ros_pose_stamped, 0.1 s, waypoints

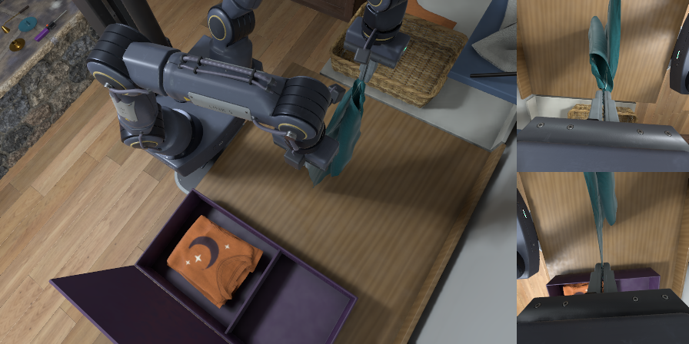R 508 -97 324, 0 9 -100, 100 0 0, 2. L 507 149 324, 0 -3 -100, -100 -1 0, 2. Base. Camera 645 -331 944, -31 24 -92, 81 57 -13
right_pose: {position: {x: 0.5076, y: -0.0973, z: 0.3238}, orientation: {x: -0.706, y: -0.707, z: -0.030, w: 0.031}}
right_gripper: {position: 0.0018}
left_pose: {position: {x: 0.5075, y: 0.1494, z: 0.3238}, orientation: {x: 0.709, y: -0.705, z: 0.009, w: 0.011}}
left_gripper: {position: 0.0021}
base: {forward: 0.0000, left: 0.0000, turn_left: 0.000}

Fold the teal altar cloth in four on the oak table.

right_pose: {position: {x: 0.5077, y: -0.0974, z: 0.3240}, orientation: {x: -0.704, y: -0.708, z: -0.034, w: 0.031}}
right_gripper: {position: 0.0000}
left_pose: {position: {x: 0.5074, y: 0.1497, z: 0.3239}, orientation: {x: 0.708, y: -0.706, z: 0.009, w: 0.010}}
left_gripper: {position: 0.0026}
base: {forward: 0.0003, left: 0.0000, turn_left: 0.000}
